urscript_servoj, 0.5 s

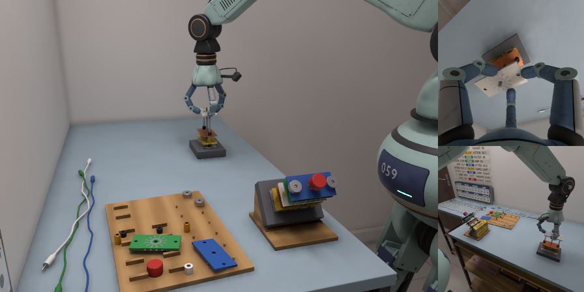R joints 45 51 73 1 54 -75, 426 -445 131, -3 -2 -100, 87 49 -4, 45, tips 0 -33 134, 23 13 132, -27 16 133. Torso joints 320. Base. Camera 708 654 405, -26 -91 -32, -96 28 0
servoj([0.7870, 0.8865, 1.2809, 0.0156, 0.9342, -1.3135])
rq_move(175)
set_thumb([0.000, -0.033, 0.134])
set_index([0.023, 0.013, 0.132])
set_middle([-0.027, 0.016, 0.133])
set_torso([0.320])
set_base([0.000, 0.000, 0.0000])

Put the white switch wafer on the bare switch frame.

servoj([0.7828, 0.9680, 1.2785, 0.0160, 0.8543, -1.3108])
rq_move(202)
set_thumb([0.000, -0.021, 0.128])
set_index([0.020, 0.010, 0.131])
set_middle([-0.016, 0.003, 0.126])
set_base([0.000, 0.000, 0.0001])
